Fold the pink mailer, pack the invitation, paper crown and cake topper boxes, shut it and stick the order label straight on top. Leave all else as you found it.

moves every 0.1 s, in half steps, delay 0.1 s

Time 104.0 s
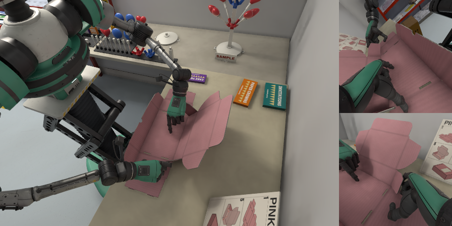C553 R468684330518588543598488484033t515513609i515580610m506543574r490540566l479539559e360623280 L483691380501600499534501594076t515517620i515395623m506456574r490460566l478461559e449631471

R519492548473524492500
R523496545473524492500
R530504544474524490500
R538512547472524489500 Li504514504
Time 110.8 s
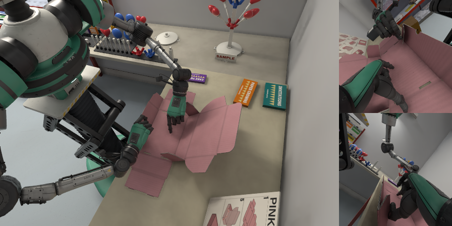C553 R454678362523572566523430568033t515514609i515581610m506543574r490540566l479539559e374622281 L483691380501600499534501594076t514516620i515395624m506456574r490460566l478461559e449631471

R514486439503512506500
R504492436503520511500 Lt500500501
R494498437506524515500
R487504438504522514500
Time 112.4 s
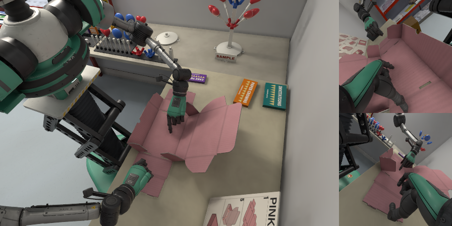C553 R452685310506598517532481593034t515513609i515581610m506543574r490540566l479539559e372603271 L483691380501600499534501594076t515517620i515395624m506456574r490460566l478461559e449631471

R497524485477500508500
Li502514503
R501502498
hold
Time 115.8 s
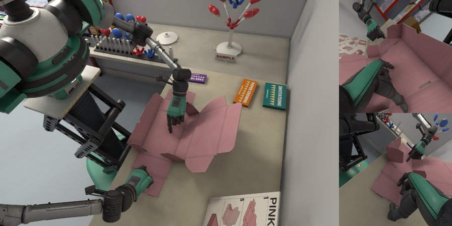C553 R451689307502600505532495595034t515513609i515581610m506543574r490540566l479539559e373603271 L483691380501600499534501594076t515517620i515395624m506456574r490460566l478461559e449631471

R502526501
R502528501
R503522502
R507512508
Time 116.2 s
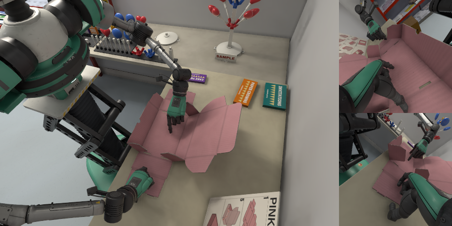C553 R451693307502600505532495595034t515513609i515581610m506543574r490540566l479539559e374605272 L483691380501600499534501594076t515517620i515395624m506456574r490460566l478461559e449631471

R509506517
R510504524i500500501
R510502524499500502500
R509490521488500505500t499500501
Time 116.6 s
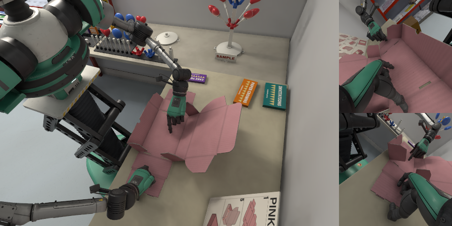C553 R452693310502600504532495595034t516512609i516579610m506543574r490540566l479539559e376605272 L483691380501600499534501594076t515517620i515395624m506456574r490460566l478461559e449631471

R508476523476500510500i499502501
R509468525468500512500t499504499
R510468531465500513500
R512474536465500513500t499506497i500500499 Li502513503
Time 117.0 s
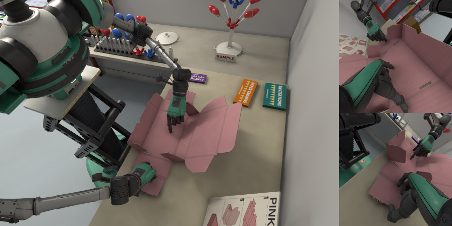C553 R453689312496599487532514594038t516509611i515581611m506543574r490540566l479539559e380601271 L483691380501600499534501594076t515517620i515396624m506456574r490460566l478461559e449631471

R515476538468500512500t499507497 Lt500500501
R517476539t499508496
R516478541502498501500t499509496
R512482539520498493500t498510495 Lt500499500
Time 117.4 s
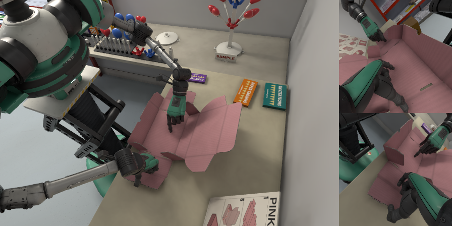C553 R454684316490595470531532589038t517508611i515581610m506543574r490540566l479539559e386599273 L483691380500600498534501594075t515518620i515398625m506456574r490460566l478461559e449631471

R512484539531498490500t498511495 Lt500498500
R512492536538498489500t498511494
R511498534540498490500t498510496
R510506526538500489500
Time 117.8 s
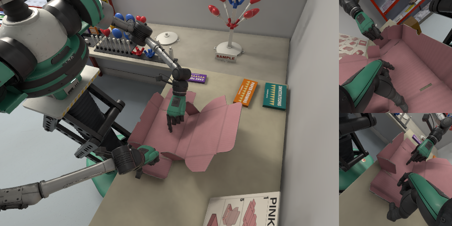C553 R457678323497599488532512594029t516518606i515581610m506543574r490540566l479539559e382600272 L483691380501600498534501594075t514517620i515398624m506456574r490460566l478461559e449631471

R510508519539500488500t499500500
R509506517539500488500t499497502
R508506514537500487500t499495503
R508508514536500488500t499493504
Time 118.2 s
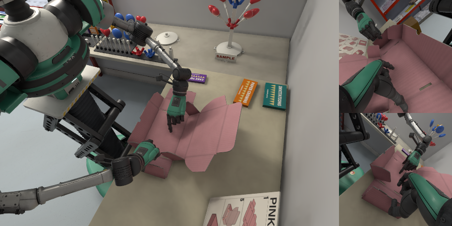C553 R458677329505599514532486594025t516522605i515581610m506543574r490540566l479539559e378604272 L483691381501600498534501594075t514516620i515397624m506456574r490460566l478461559e449631471

R509512512534500489500t498492504
R507508508525500493500t498493503 Li503511503
Rt499495502
hold
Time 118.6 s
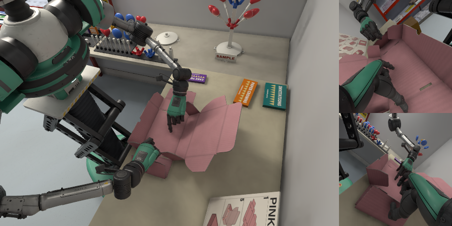C553 R459678332511594532530466589034t514513609i515581610m506543574r490540566l479539559e377609274 L483691380500600498534501594075t515517620i516398625m506456574r490460566l478461559e449631471

Rt501498501
hold
Rt502500500
Rt502501499
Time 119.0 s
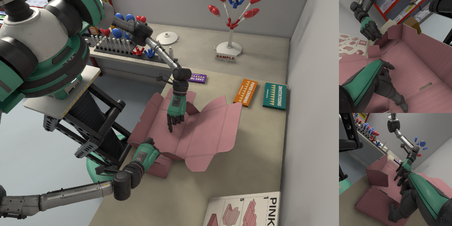C553 R459678332511594532530466589036t514511610i515581610m506543574r490540566l479539559e376609274 L483691380500600498534501594075t515516620i516398625m506456574r490460566l478461559e449631471

Rt502502499 Lt500500501
R500500496488500505500t502502499
R499500490475500509500t503502500
R497500485466500511500 Lt500499500
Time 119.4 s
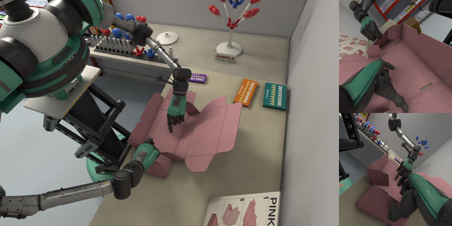C553 R459678331509597524531474591034t516512609i515581610m506543574r490540566l479539559e377607273 L483691380500600498534501594075t515517621i516398625m506456574r490460566l478461559e449631471

R496502482465500513500t502501500 Li502511503
R496504482465500513500
R496506479465500513500
R496510479465500513500
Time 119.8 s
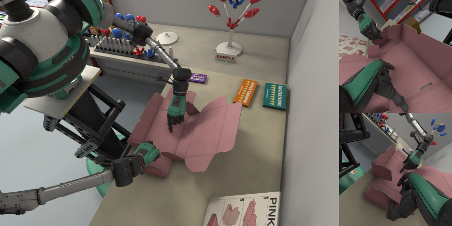C553 R457679326500600500532500595034t518513609i515581610m506543574r490540566l479539559e381602272 L483691380500600498534501594075t515517620i516398625m506456574r490460566l478461559e449631471

R495514476465500513500t500501499
R495518476466500511500 Li501510502
R495520476468500512500
R495522476474500510500e525490505
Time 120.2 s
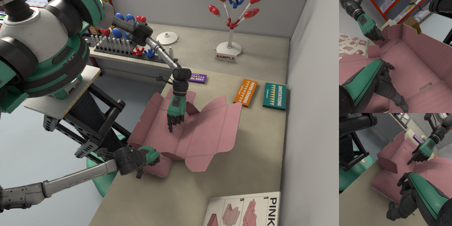C553 R455682321493597477531524592033t518514609i515581610m506543574r490540566l479539559e386600273 L483691380500600498534501594075t515517620i515398625m506456574r490460566l478461559e449631471

R494518474480500507500t499500500
R495486476492500502500t497500501
R494452478503500499500 Li502511502
R497448480516500495500
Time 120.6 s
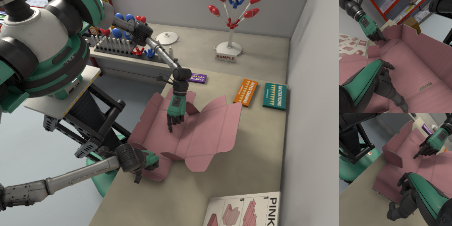C553 R454680316491595470531532590033t516514609i515581610m506543574r490540566l479539559e385597272 L483691380500600498534501594075t515517620i515397624m506456574r490460566l478461559e449631471

R496468479527500492500 Li502511503
R497484477534500489500
R499486477534500489500
R498486478534500489500 Lt499499500
